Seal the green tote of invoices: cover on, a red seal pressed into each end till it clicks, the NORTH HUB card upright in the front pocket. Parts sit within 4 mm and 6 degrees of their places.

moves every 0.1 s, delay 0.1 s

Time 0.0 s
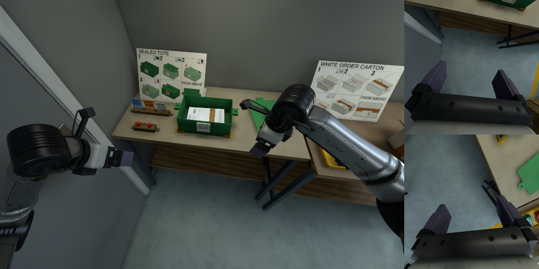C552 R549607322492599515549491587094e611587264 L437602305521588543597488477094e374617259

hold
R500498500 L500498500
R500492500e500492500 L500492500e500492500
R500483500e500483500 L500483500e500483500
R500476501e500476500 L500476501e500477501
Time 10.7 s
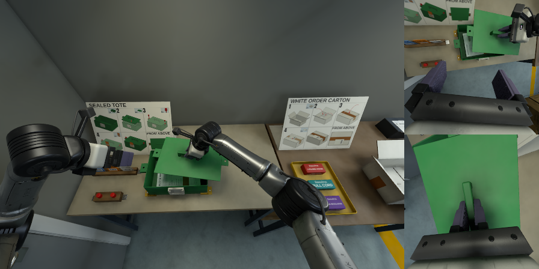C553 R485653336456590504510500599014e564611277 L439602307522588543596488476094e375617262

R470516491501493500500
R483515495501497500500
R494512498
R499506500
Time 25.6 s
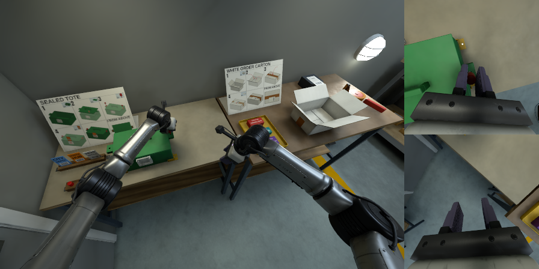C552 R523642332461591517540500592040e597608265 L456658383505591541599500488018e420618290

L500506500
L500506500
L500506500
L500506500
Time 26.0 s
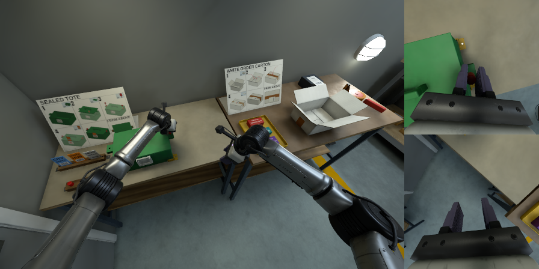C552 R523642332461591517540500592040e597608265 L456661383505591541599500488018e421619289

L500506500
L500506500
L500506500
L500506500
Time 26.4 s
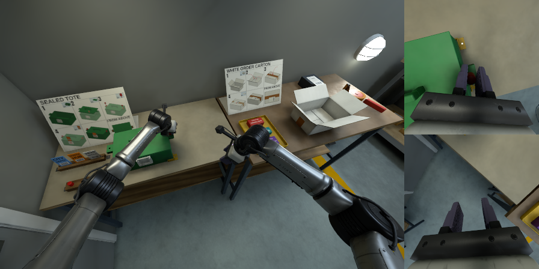C552 R523642332461591517540500592040e597608265 L456663383505591541599500488018e421619289

L500507499
L500509499
L500509499
hold
L500507500
L500505500
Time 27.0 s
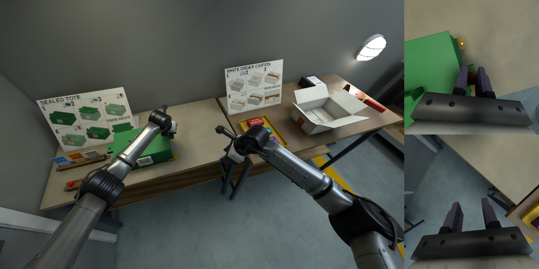C552 R523643332461591517540500592040e597608265 L456664383505591541599500488018e422620289

L500503500
L500501500
L500499500
L500497500
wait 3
L500498500500500500514
L500499500
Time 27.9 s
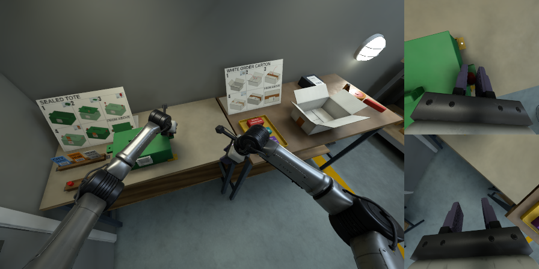C552 R523642332461591517540500592040e597608266 L456664383505591541599500488018e421619289

hold
hold
hold
hold
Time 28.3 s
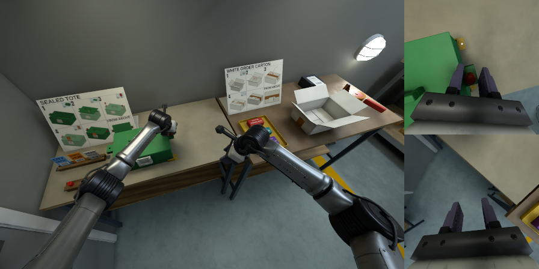C552 R523642332461591517540500592040e597608265 L456663383505591541599500488032e421619289

L500501500
L500501500
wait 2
L500491500
L498481499
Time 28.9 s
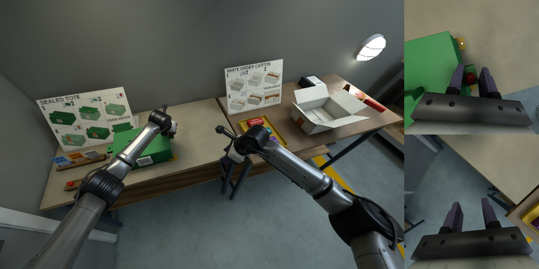C552 R523642332461591517540500592040e597608265 L456664383505591541599500488032e421619289

L488472495500498500500
L476470489500496500500
L462476481500493500500
L453485475500491500500
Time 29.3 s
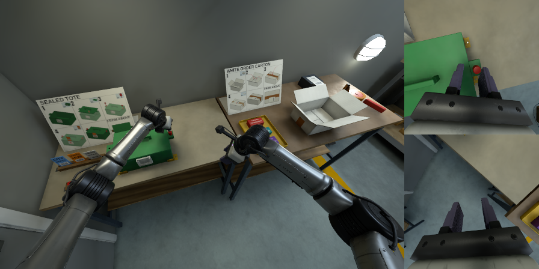C552 R523642332461591517540500592040e597608265 L450652380503591541600500492032e414618288

L447494472500490500500e456510474
L446498472500489500500
L446502472499488500500
L446504472499488500500
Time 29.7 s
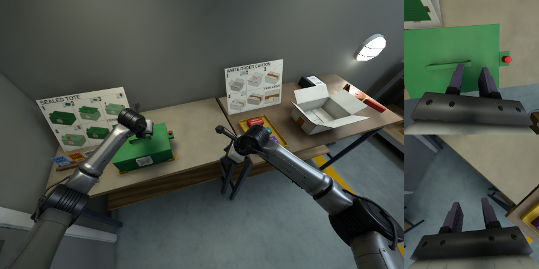C552 R523642332461591517540500592040e597608265 L429649369497591542600500507032e397621279

L446506472500488500500
L447507472500488500500
L447509472500489500500
L447510473500489500500
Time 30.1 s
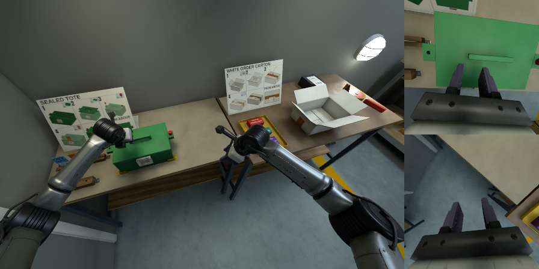C552 R523643332461591517540500592040e597608265 L407652357490591540597500524032e381622266

L447511473500489500500
L448511473500488500500
L448512472500488500500e475492468
L448513472500489500500
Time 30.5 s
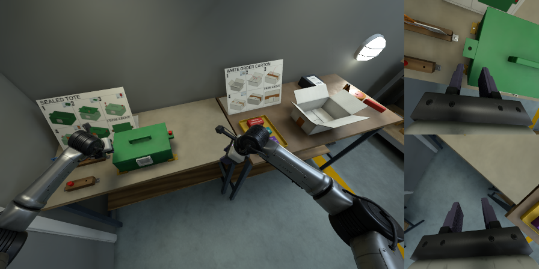C552 R523643332461591517540500592040e597608265 L385656346484591539592500539032e367619252

L449515473500489500500
L448515473500488500500
L449516473500488500500
L449518473500489500500
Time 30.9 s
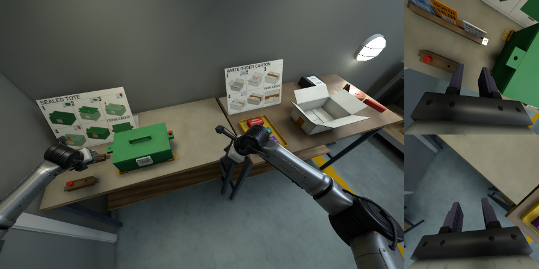C552 R523642332461591517540500592040e597608265 L364662334478591536584499554032e358614240

L450520473500489500500
L453521475500490500500
L460523479500493501500
L469523483500496501500
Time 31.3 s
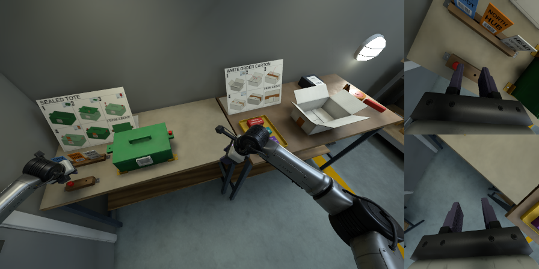C552 R523642332461591517540500592040e597608265 L344671324473591532576499565032e353609230

L483520490
L494516496
L500509500
hold
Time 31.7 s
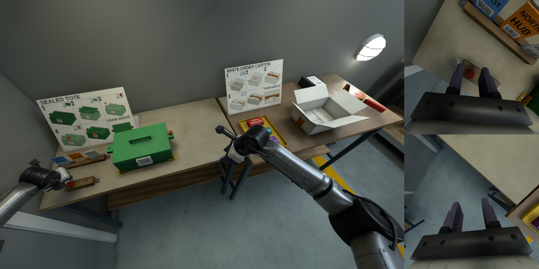C552 R523642332461591517540500592040e597608265 L337678320472591532574499567032e353610228

hold
hold
hold
L500507500499500500500
L500514501
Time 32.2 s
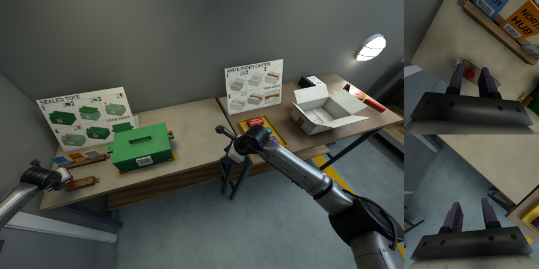C552 R523642332461591517540500592040e597608265 L337678320472591532574500567032e353611228

L500517501
L500515500
L500509500
hold
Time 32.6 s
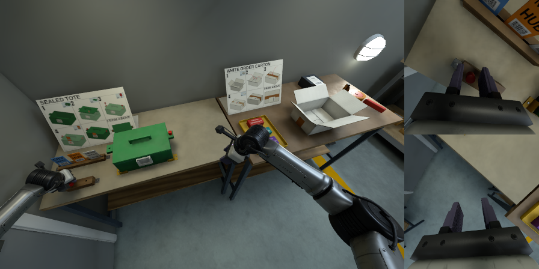C552 R523642332461591517540500592040e597608265 L337684320472591531574500567032e356615229

hold
L500500500500500500467
L500500499
hold
hold
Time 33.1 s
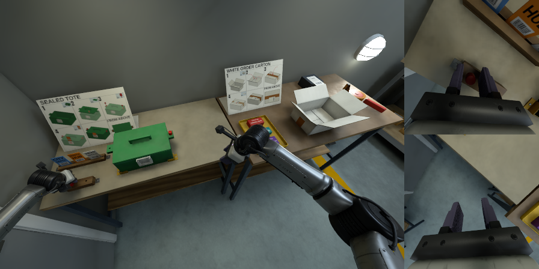C552 R523642332461591517540500592040e597608265 L337685320472591531574500567032e356615230

hold
hold
hold
hold
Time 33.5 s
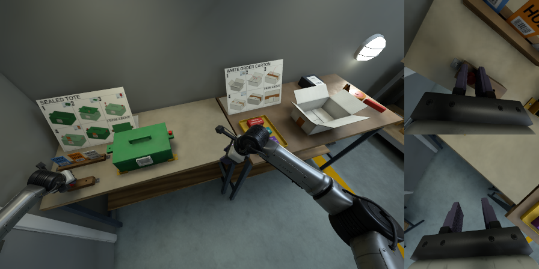C552 R523642332461591517540500592040e597608265 L337685320472591531574500567018e356615229

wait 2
L500492500
L500484501
L501475503
L505472505
L515470514500503500500
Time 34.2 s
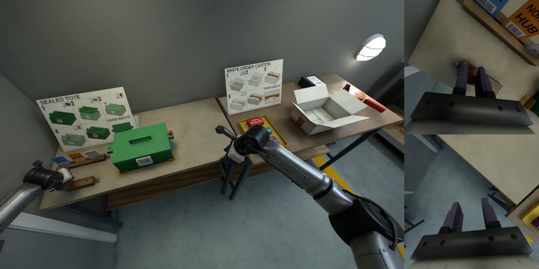C552 R523642332461591517540500592040e597608265 L338680321472591531574500567018e354612229

L525471523500506500500
L532472530500508499500
L535475533500510499500
L536478534500511500500
